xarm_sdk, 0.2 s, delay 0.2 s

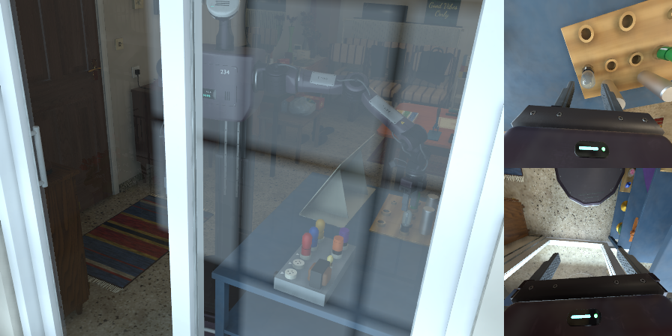R 373 -43 127, 0 0 -100, 0 100 0, 110. L 162 785 131, 0 1 -100, -88 48 0, 51. Base. Camera 1858 671 961, -88 -26 -40, -30 95 3
right.set_servo_cartesian([372.8, -42.6, 126.5, -179.9, -0.1, -180.0])
right.set_gripper_position(850)
left.set_servo_cartesian([161.8, 784.8, 130.6, 179.9, 0.3, -118.8])
left.set_gripper_position(392)
base.move(0.0, 0.0, 0.0)

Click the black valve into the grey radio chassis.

right.set_servo_cartesian([372.7, -42.7, 126.6, -179.9, -0.2, -180.0])
left.set_servo_cartesian([162.0, 785.7, 123.0, 179.9, 0.1, -129.2])
